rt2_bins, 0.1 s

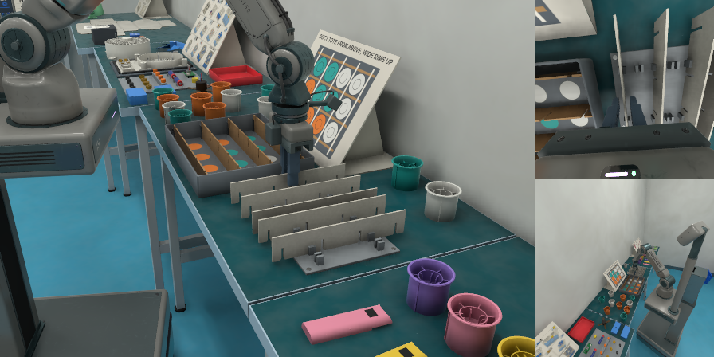R 559 -194 801, 1 0 -100, 26 -97 1, 18. Base. Camera 423 -1113 1236, 9 90 -43, 99 -10 -1

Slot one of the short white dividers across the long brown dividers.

0 128 128 128 128 128 128 255 128 128 128
